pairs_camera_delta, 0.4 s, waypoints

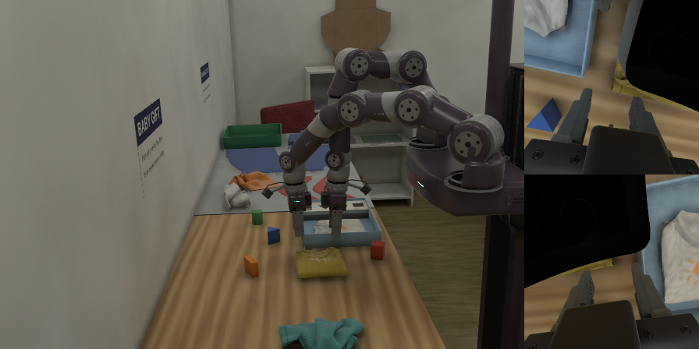R 224 164 1639, -1 96 29, 1 -29 96, 50. L 113 168 1644, 10 95 28, 2 28 -96, 50. Base. Camera 734, -5 -96 -29

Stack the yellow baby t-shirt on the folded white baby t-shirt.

R: position x=-1 y=+63 z=+7 rotation rx=-7.8 ry=+0.5 rz=+0.2 grip=-3 | L: position x=+7 y=+63 z=+5 rotation rx=-7.8 ry=+0.4 rz=+1.1 grip=-3 | base forward=+0 left=+0 turn_left=+0.0
